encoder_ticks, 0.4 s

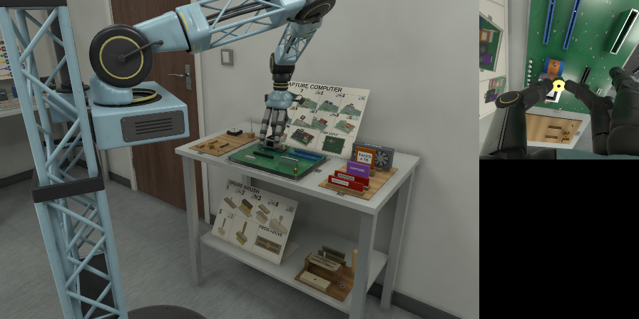R joints 8 73 58 93 -70 61 -145, 680 336 103, -4 -3 -100, -78 -62 5, 17, tips 0 -22 175, 30 95 176, 0 18 178, -30 100 174. Torso joints 646. Base. Camera -48 -911 570, 37 85 -38, 91 -41 -2
2141,2878,2711,3102,1256,2744,395,17,0,-22,175,30,95,176,0,18,178,-30,100,174,646,0,0,2048

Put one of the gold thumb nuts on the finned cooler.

2141,2907,2693,3073,1235,2734,305,2,0,-8,170,30,95,176,0,-3,168,-30,100,175,646,0,0,2048
